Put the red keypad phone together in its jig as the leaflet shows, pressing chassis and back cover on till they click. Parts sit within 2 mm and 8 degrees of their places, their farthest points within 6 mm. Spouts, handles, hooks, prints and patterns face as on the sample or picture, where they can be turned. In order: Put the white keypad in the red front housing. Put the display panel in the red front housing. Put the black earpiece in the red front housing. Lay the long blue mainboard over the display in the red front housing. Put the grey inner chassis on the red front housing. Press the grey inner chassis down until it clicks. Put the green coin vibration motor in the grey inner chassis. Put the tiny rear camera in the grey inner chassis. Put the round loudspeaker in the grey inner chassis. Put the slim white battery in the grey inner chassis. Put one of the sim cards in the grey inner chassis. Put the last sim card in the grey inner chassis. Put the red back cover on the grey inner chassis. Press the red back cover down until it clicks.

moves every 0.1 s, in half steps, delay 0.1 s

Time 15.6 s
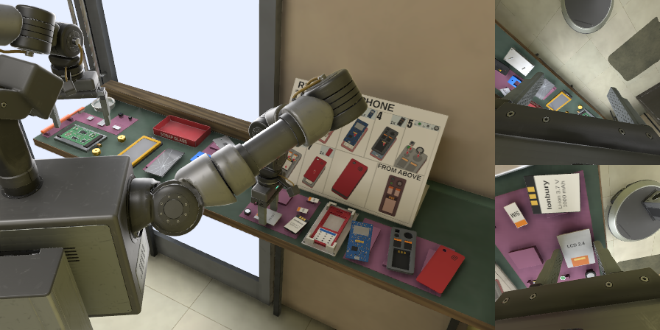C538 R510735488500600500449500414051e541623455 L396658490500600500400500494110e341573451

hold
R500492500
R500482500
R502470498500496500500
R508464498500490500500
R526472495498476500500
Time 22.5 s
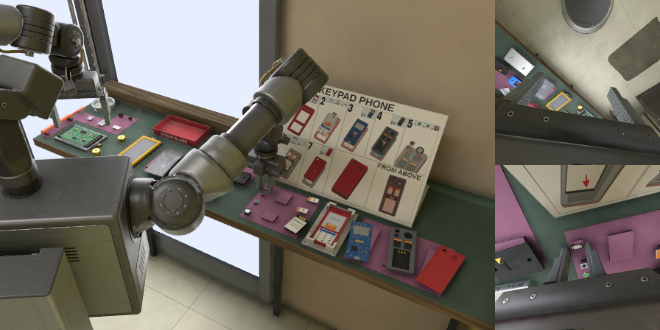C538 R509737518500600500586500449027e525622478 L396658490500600500400500494110e341573451

R500500500
hold
hold
hold
hold
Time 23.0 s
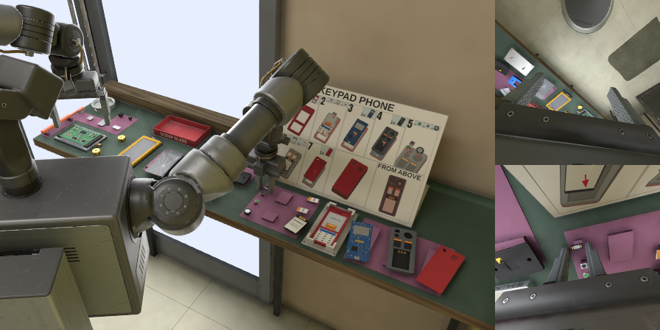C538 R509737518500600501586500449027e525622477 L396658490500600500400500494110e341573451

hold
hold
R500496500
R500488500
R500472498
R502456498
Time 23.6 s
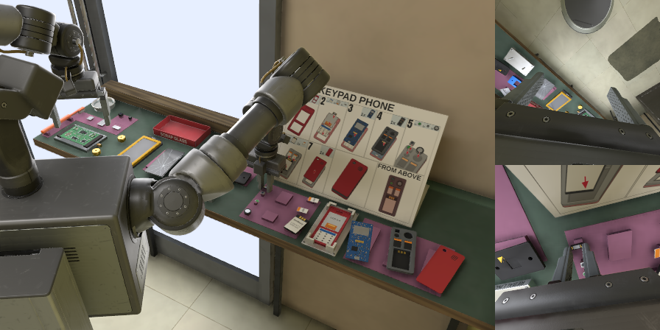C538 R509735519500600501586500449018e525621477 L396658490500600500400500494110e341573451

R515454489
R537468476
R562486463
R584496452
R595500445
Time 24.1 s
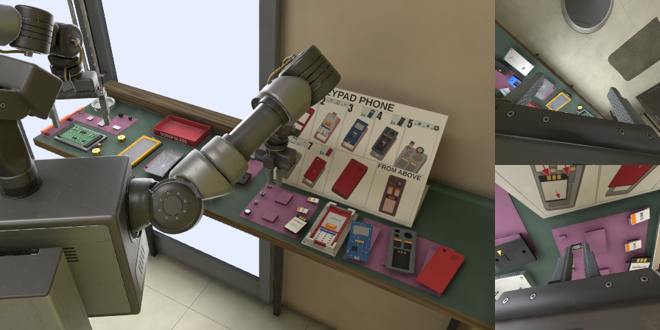C538 R518727513500600501586500449018e530616469 L396658490500600500400500494110e341573451

R597502443
R595500443
R595500443498498498500
R595500443
R595500443
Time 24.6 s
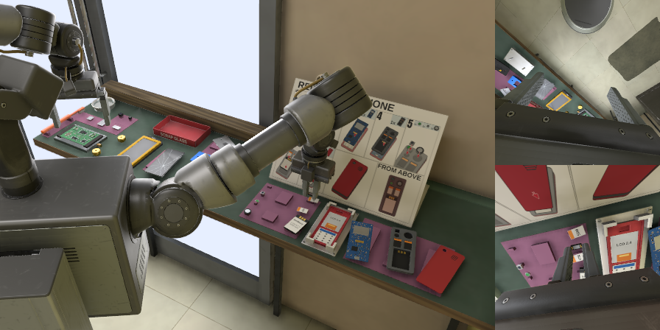C538 R543727499500600500587500450018e542619451 L396658490500600500400500494110e341573451

R584506452
R566514463
R539518476
R517516489
R504510498
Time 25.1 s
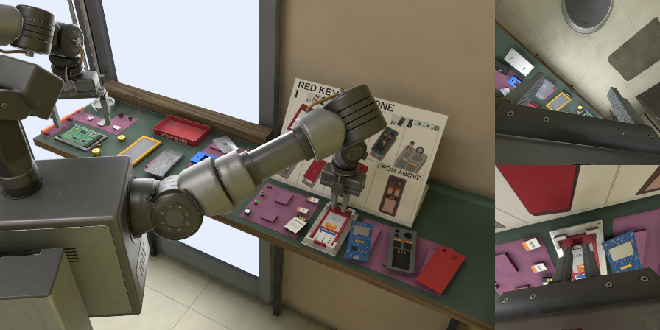C538 R560730490500600500587500450018e547623440 L396658490500600500400500494110e341573451

hold
hold
R500500500
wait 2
R498502500
R498506500
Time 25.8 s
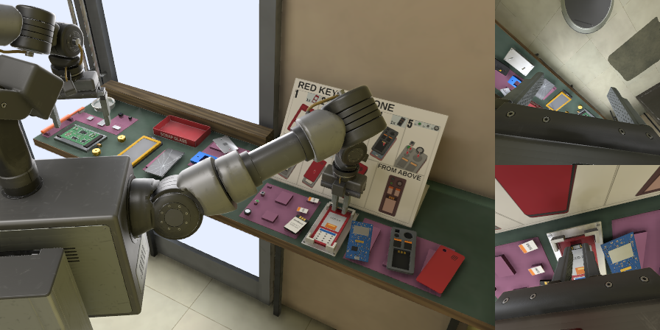C538 R560731490500600500587500450018e548624441 L396658490500600500400500494110e341573451

R498512500500502500500
R500516500
R500514498
R500508500500500500504
hold
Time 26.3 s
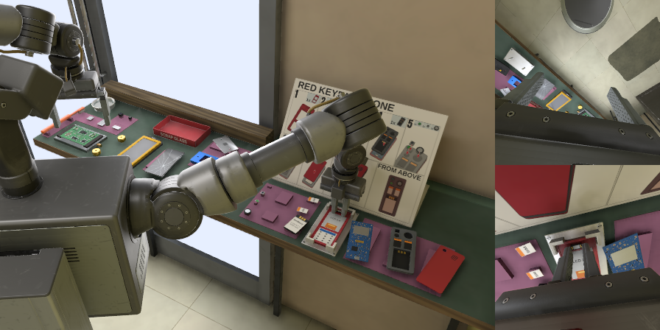C538 R560734490500600500586500449018e548626441 L396658490500600500400500494110e341573451

R498500500
hold
hold
R500492500
R500482498
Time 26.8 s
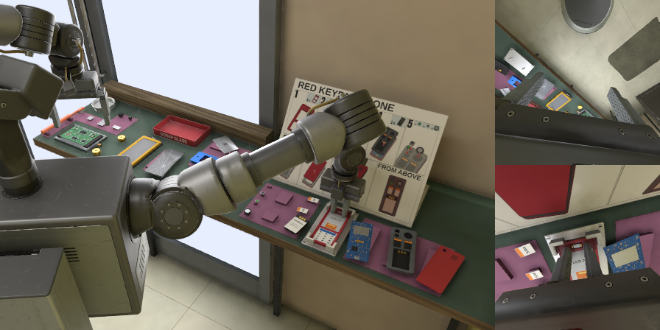C538 R560735490500600500586500449022e548626441 L396658490500600500400500494110e341573451

R502468494500498500500
R505462486500496500540
R514470461500490500540
R523484433500482500540
R534496410500476500535
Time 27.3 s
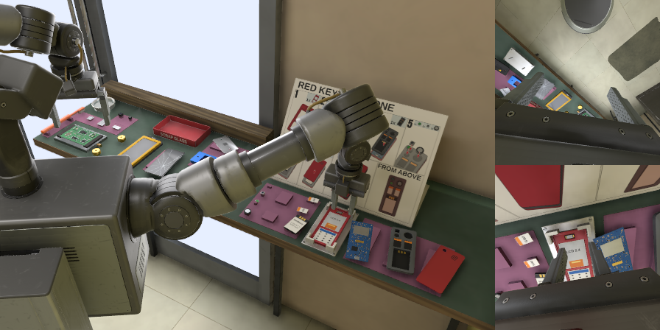C538 R562728485500600500589500454045e548621437 L396658490500600500400500494110e341573451

R537500402500474500500
R532506416500478500500
R521512439500484500500
R510514467
R503512488
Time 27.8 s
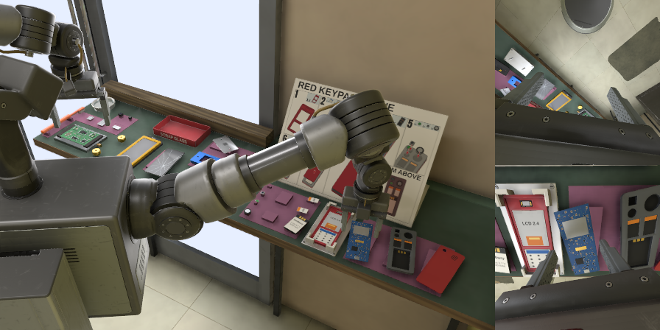C538 R569729465500600501596500470072e548616423 L396658490500600500400500494110e341573451

hold
hold
hold
hold
hold
